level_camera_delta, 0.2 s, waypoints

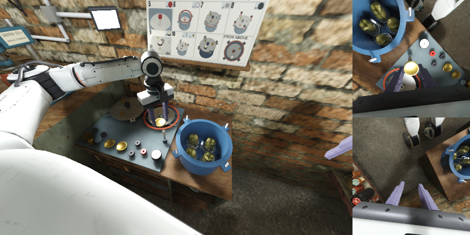R 412 278 115, 0 100 0, -57 0 82, 50. L -75 404 366, 0 100 0, -82 0 -57, 51. Base. Head 25 46. Camera 565, 0 72 69, 100 0 0

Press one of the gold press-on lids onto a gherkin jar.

R500500500500499500500 L563484486500516499487 B500500500 E500499
